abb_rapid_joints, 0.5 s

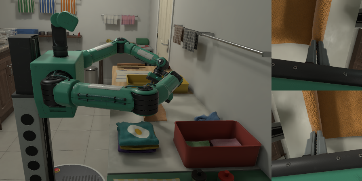R joints 93 26 -93 88 -55 83 -25, 552 -26 91, -41 33 -85, 89 -4 -45, 3. L joints 107 40 -114 89 -45 85 -48, 561 189 90, -44 -29 -85, -89 4 45, 4. Torso joints 502. Base. Camera 315 -1192 610, 11 93 -34, 99 -10 3
T_ROB_R: MoveAbsJ [93.3,26.4,-93.5,87.6,-55.3,83.0,-24.8], vmax, fine, tool0;
T_ROB_R: g_MoveTo 3.0;
T_ROB_L: MoveAbsJ [106.6,39.8,-113.8,88.9,-45.5,85.2,-47.8], vmax, fine, tool0;
T_ROB_L: g_MoveTo 3.6;
Set_torso [501.8];
Set_base [0.0,0.0,0.0];

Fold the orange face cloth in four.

T_ROB_R: MoveAbsJ [87.2,19.3,-93.9,68.0,-51.6,91.7,-34.1], vmax, fine, tool0;
T_ROB_R: g_MoveTo 3.4;
T_ROB_L: MoveAbsJ [98.0,30.0,-114.1,68.6,-41.5,94.7,-54.7], vmax, fine, tool0;
T_ROB_L: g_MoveTo 3.8;
Set_torso [503.7];
